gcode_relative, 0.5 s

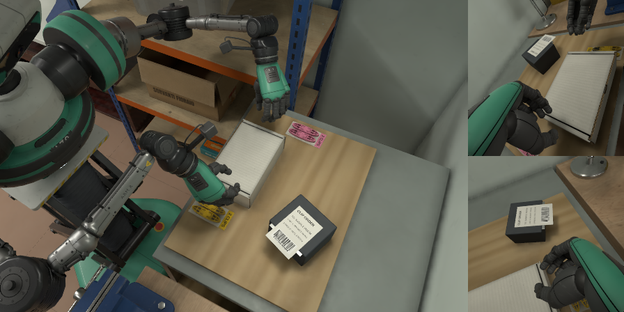R 479 151 149, 8 68 -73, 76 -51 -39, 23, tips 15 29 124, 21 67 125, 4 68 125, -13 69 121, -28 71 109. L 441 379 138, -7 -9 -99, -79 61 0, 27, tips 15 -26 124, 21 -67 125, 4 -68 125, -12 -67 122, -28 -69 109. Base. Camera 721 -195 888, -30 46 -83, 85 52 -3

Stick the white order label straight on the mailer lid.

T1 G91 G1 X62.0 Y-71.7 Z-9.3 A15.1 B25.3 C-20.2 S28.1
T2 G91 G1 X0.0 Y0.0 Z0.0 A0.0 B0.0 C0.0 S26.2
